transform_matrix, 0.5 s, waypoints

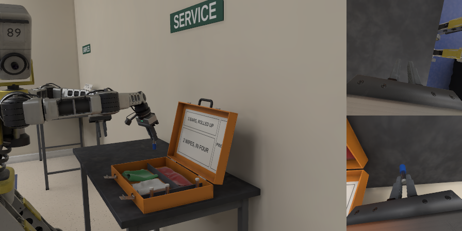R 618 -5 111, 38 8 -92, -21 98 0, 12. L 426 226 107, 1 -37 -93, -100 3 -2, 19. Base. Camera 64 -1391 450, 42 89 -16, 90 -43 -3
right matrix: -0.903 -0.210 0.375 0.618 -0.195 0.978 0.079 -0.005 -0.384 -0.002 -0.923 0.111; gripper: 0.012
left matrix: -0.033 -0.999 0.009 0.426 -0.929 0.027 -0.369 0.226 0.369 -0.020 -0.929 0.107; gripper: 0.019
base: 0.000 0.000 0.000

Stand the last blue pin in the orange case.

right matrix: -0.918 0.133 0.374 0.537 0.123 0.991 -0.050 -0.167 -0.378 0.000 -0.926 0.154; gripper: 0.000
left matrix: -0.032 -0.999 0.009 0.426 -0.929 0.027 -0.369 0.226 0.368 -0.020 -0.930 0.107
